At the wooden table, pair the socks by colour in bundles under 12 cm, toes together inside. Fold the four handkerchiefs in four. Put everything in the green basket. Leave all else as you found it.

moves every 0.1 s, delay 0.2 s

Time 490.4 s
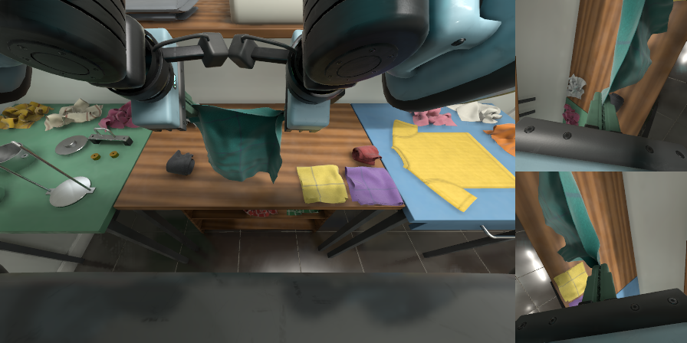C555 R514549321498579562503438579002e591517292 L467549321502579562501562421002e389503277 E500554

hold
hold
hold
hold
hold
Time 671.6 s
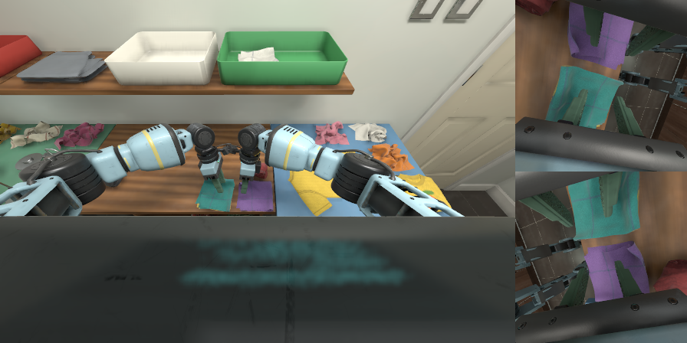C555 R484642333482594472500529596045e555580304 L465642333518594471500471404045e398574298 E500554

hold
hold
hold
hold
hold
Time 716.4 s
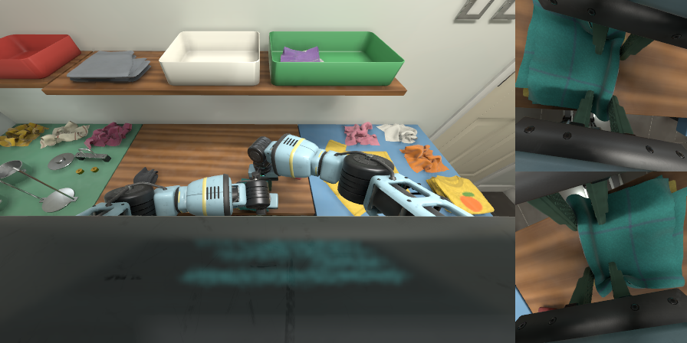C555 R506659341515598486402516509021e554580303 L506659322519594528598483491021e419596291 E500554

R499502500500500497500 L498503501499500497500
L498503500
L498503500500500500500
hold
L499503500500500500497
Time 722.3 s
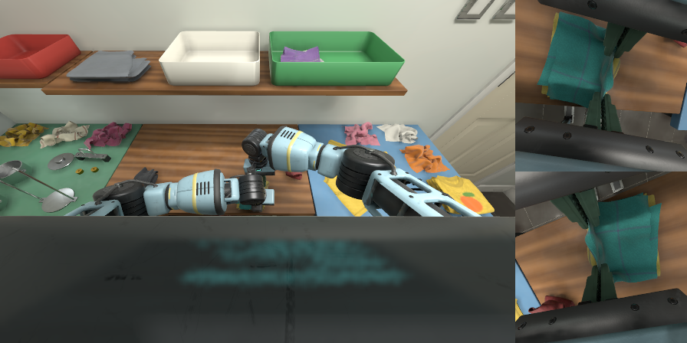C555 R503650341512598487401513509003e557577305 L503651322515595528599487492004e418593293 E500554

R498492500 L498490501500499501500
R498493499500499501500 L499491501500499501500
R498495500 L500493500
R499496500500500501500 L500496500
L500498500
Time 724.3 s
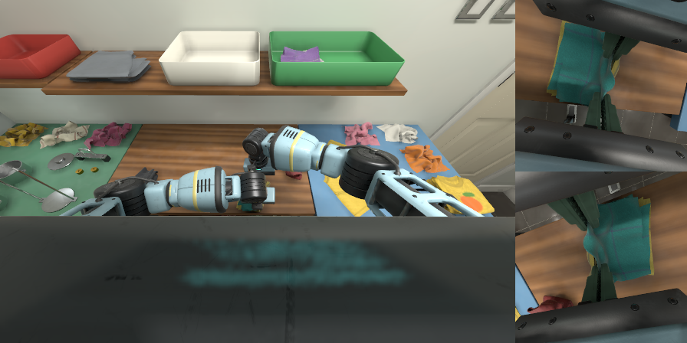C555 R503651340509599488401510508003e559578304 L503650322512595528599490492004e420593294 E500554

hold
R500500500
L500500500500500500510
L501500500500500500507
L502500500500499500504
L503500500
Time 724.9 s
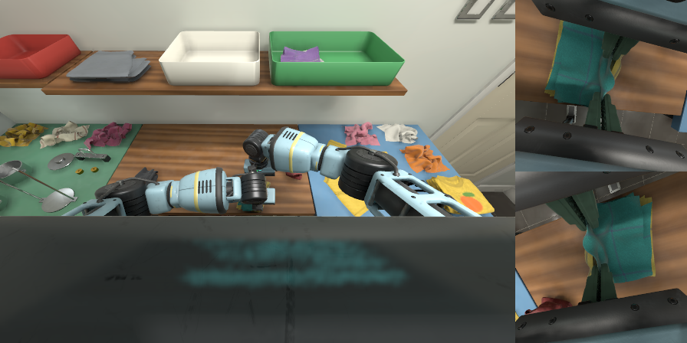C555 R503651340509599488401510508003e559578304 L503651322512595528599490492014e420593293 E500554

L503500500500500500500
hold
hold
hold
L498501500500500500496
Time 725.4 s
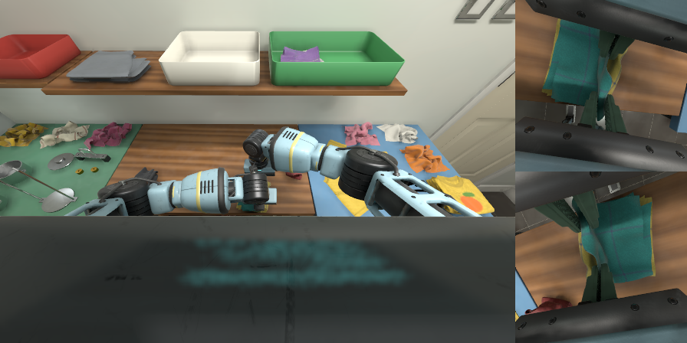C555 R503651340509599488401510508003e559578304 L504651322512595528599490493013e421593294 E500554

L497501500500500500493
L497501500500500500495
L498500500
hold
L499500500
L499500500500500500490
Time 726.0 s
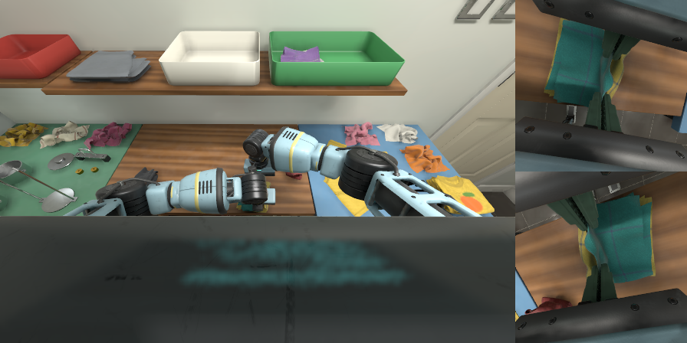C555 R503651340509599488401510508003e559578304 L503651322512595528599490493003e420593293 E500554

L500500500
hold
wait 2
R499497500 L499497500
R498493500 L498493500
R496489500 L497489500
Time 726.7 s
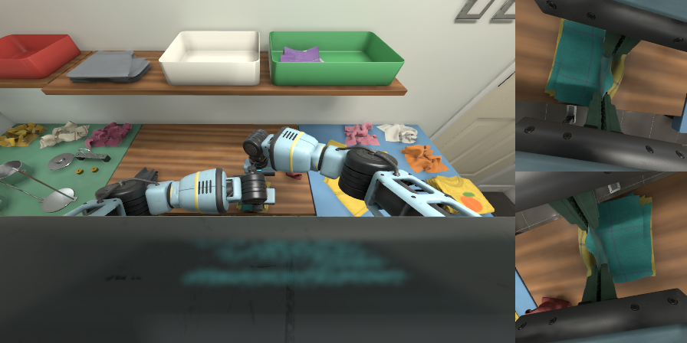C555 R503651340509599488401510508003e559578304 L502651322512595528599490493003e419593293 E500554

R495487500499499500500 L497487500500499500500e496492505
R495485500 L496485500
R495484500e497489504 L495484500
R494484500500499500500e497489504 L494484500
R493484500e497491504 L494483501500499500500
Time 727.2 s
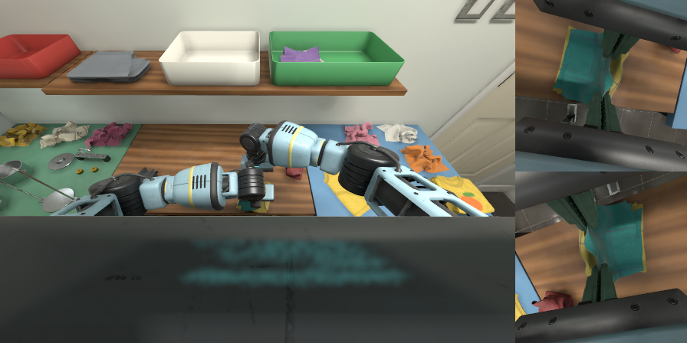C555 R500643341509599487401510507003e558574306 L500643322512595529599490494003e417590295 E500554

R493485500 L494484501
R493484501500499501500 L493484501500499501500
R492483501500499502500 L493484501500499502500
R492484501500499502500 L493484501500499503500
R493484501500499503500 L494484500500499503500
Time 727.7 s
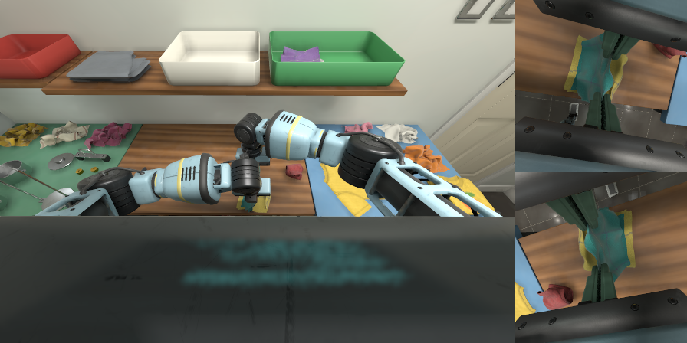C555 R496634341508599487401509505003e557569308 L497634322510595529599491495003e414586297 E500554

R495484500500500503500 L496484501500500503500
R497484501500501503500 L498483501500501503500
R499484501500501503500 L499483500500501503500
R501485500500502503500 L499485501500502503500
R501487500500503503500 L499487501500503503500
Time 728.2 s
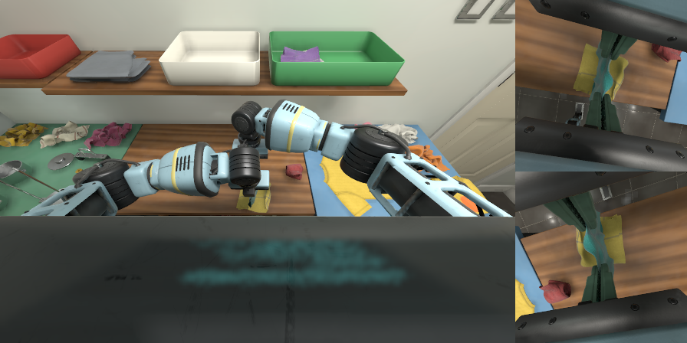C555 R494625341503599488400504505003e558566309 L494625322505596529600497495003e415582300 E500554

R501490500500503502500 L499490500500503502500
R501493500500502501500 L499493500500502501500
hold
R500499501
hold
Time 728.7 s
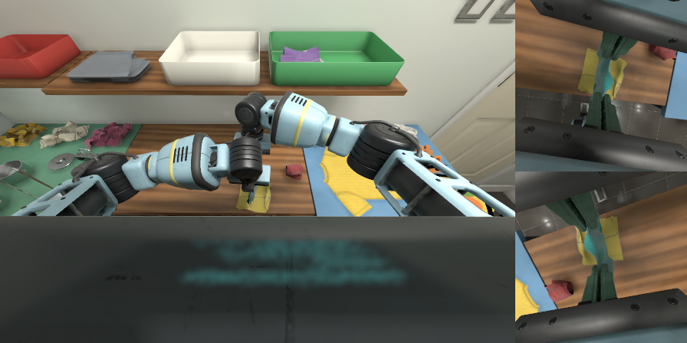C555 R494620341499599488400500509003e561565309 L494620323503596529600500491003e416579302 E500554

hold
hold
hold
hold
hold
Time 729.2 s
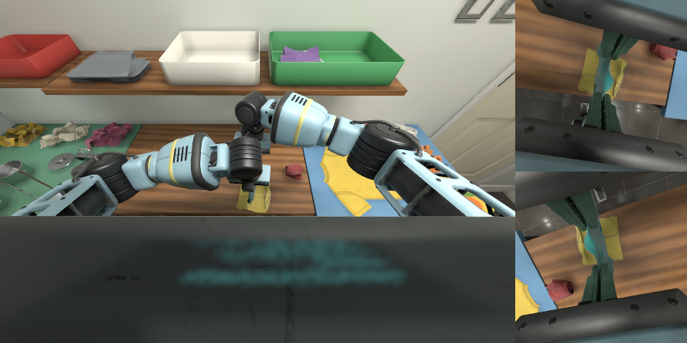C555 R494620341499599488400500509003e561565309 L494620323503596529600500491003e416579301 E500554

hold
hold
hold
hold
hold
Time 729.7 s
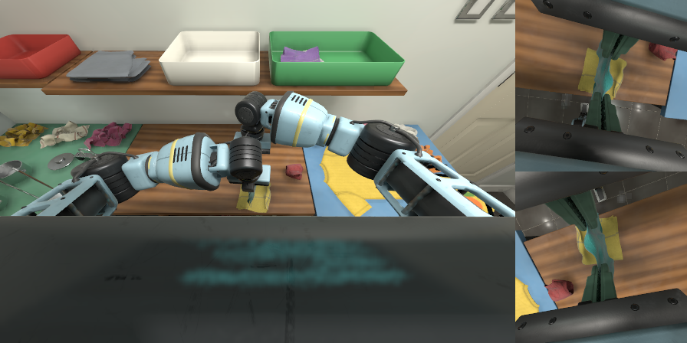C555 R494620341499599488400500509003e561565309 L494621323503596529600500491003e416579301 E500554

R502497500500504501500 L500497500500503501500
R504494500500507502500 L501494501500507502500
R506491500501510504500 L501491502500510503500
R508489499501512504500 L500489502501512504500e500485507
R509486500501514505500 L500486503501514504500
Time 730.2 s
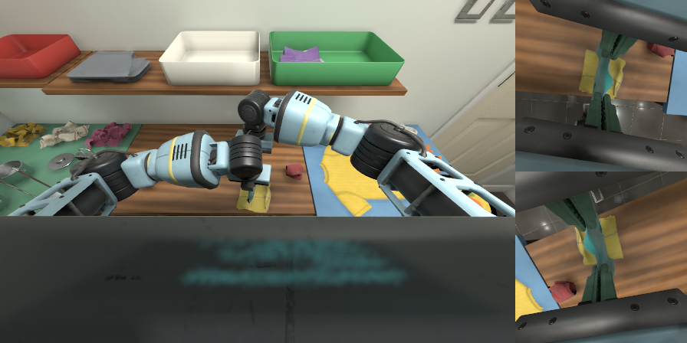C555 R496618341495599489402497518003e565565309 L494618323503596529598503482003e416577303 E500554

R509485500501515505500 L501484503501515505500
R509484500501516505500 L501483504502515505500
R510483501502516505500 L501482505502515505500
R510482501503515505500 L500482505502515505500
R510481501503515505500e521494497 L501481506503515505500
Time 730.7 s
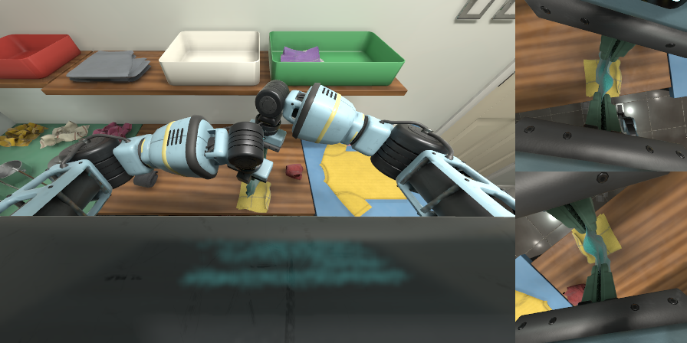C555 R501609341484599495412488545002e577565308 L494610325503595531589512456003e416568306 E500554

R510481501503515505500 L502480506503516505500
R511479502503515505500 L502479507503516505500
R511478503503516505500 L503478508504516504500
R511477503504517505500 L505477509505517504500
R512476502505517504500 L506476510505517505500
